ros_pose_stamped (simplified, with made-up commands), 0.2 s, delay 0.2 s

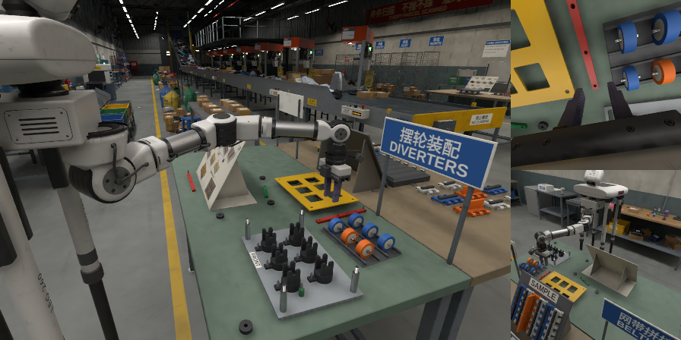R 892 90 104, -1 1 -100, 7 -100 -1, 37. Base. Camera 383 -652 534, 29 89 -36, 95 -31 -1
pose: {position: {x: 0.8918, y: 0.0899, z: 0.1044}, orientation: {x: -0.999, y: -0.035, z: 0.004, w: 0.003}}
gripper: {position: 0.0369}
base: {forward: 0.0000, left: 0.0000, turn_left: 0.000}

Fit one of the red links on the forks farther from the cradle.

pose: {position: {x: 0.8986, y: 0.0993, z: 0.0592}, orientation: {x: -0.999, y: -0.036, z: 0.002, w: 0.007}}
base: {forward: -0.0001, left: 0.0000, turn_left: 0.000}
